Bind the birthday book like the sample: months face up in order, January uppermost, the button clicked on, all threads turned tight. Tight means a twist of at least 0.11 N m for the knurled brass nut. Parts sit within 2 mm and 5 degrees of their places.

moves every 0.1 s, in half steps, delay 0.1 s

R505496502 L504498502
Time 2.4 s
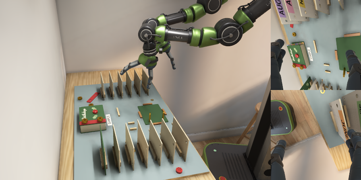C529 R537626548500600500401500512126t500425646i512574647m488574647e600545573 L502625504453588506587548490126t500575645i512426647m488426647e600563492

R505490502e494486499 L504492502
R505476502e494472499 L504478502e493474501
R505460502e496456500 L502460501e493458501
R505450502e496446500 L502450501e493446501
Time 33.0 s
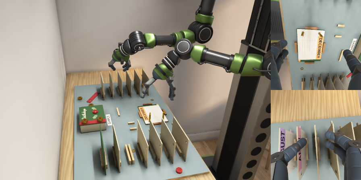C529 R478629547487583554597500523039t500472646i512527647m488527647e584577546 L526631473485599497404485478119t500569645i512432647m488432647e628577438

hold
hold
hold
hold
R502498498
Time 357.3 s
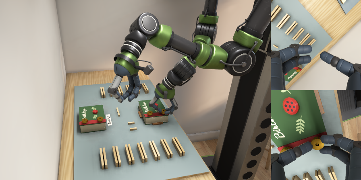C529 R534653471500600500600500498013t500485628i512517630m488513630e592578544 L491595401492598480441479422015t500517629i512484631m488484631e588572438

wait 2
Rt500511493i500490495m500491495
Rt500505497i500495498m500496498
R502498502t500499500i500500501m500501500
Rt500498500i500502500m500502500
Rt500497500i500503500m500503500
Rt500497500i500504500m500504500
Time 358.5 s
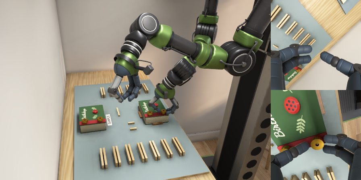C529 R534653471500600500600500498031t500477629i512525630m488523630e592578544 L491595401492598480441479422015t500517629i512484631m488484631e588572438

hold
hold
R502476500
R501450504
R493426517
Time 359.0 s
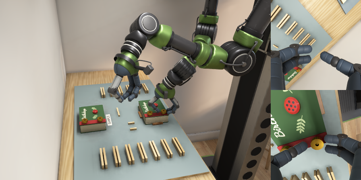C529 R534651471500600500600500498032t500475629i512524630m488524630e593578545 L491595401492598480441479422015t500517629i512484631m488484631e588572438

R485416536
R471420558
R462432577
R454444588
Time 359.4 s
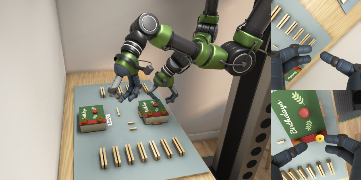C529 R530637478500600500600500498032t500475629i512524630m488524630e596578551 L492595401492598480441479422015t500517629i512484631m488484631e588572438

R454448592
R454450592
R454450590
R460454581
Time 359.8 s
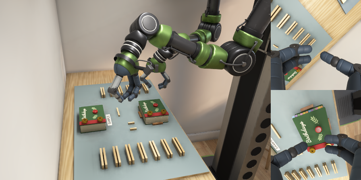C529 R522628494500600500600500498032t500475629i512524630m488524630e601578555 L491595401492598480441479422015t500517629i512484631m488484631e588572438

R465462572
R474470555
R482478540
R491488521
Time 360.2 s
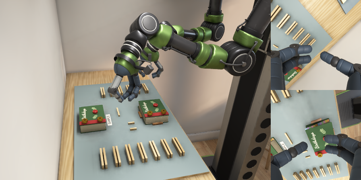C529 R516622506500600500600500498032t500475629i512524630m488524630e604577556 L491595401492598480441479422015t500517629i512484631m488484631e588572438

hold
R502498502
R502498500
hold
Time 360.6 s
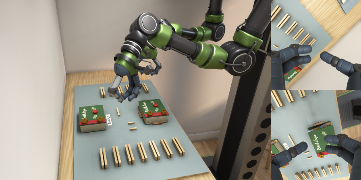C529 R515621508500600500600500498032t500475629i512524630m488524630e604577556 L491595401492598480441479422015t500517629i512484631m488484631e588572438

hold
hold
hold
hold
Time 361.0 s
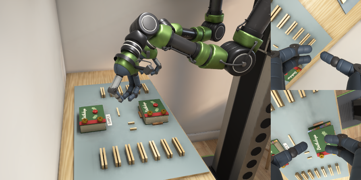C529 R515621508500600500600500498032t500475629i512524630m488524630e604577556 L491595401492598480441479422015t500517629i512484631m488484631e588572438

hold
hold
hold
hold
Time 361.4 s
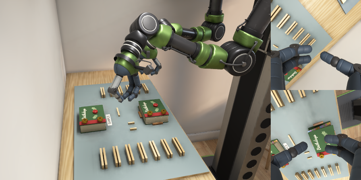C529 R515621508500600500600500498032t500475629i512524630m488524630e604577556 L491595401492598480441479422015t500517629i512484631m488484631e588572438

done
